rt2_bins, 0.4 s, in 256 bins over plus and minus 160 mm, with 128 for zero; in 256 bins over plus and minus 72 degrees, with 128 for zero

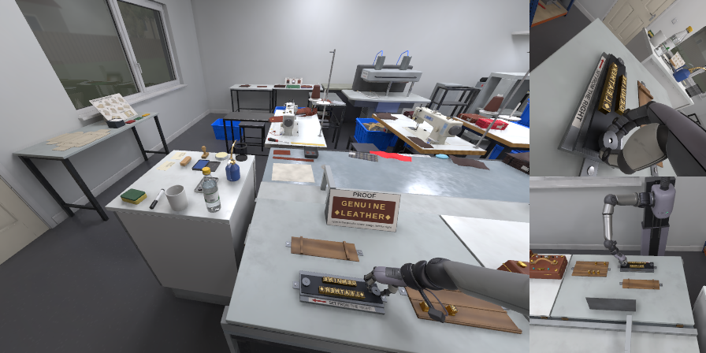R 421 -357 41, 0 -1 -100, 52 85 0, 19, tips 12 23 104, 20 55 105, 5 54 105, -8 34 51. Base. Camera 138 -4 673, 82 0 -57, 0 -100 0

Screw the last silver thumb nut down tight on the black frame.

0 127 128 128 128 128 43 244 128 128 128 128 128 128 128 128 128 128 128 127 128 128 128
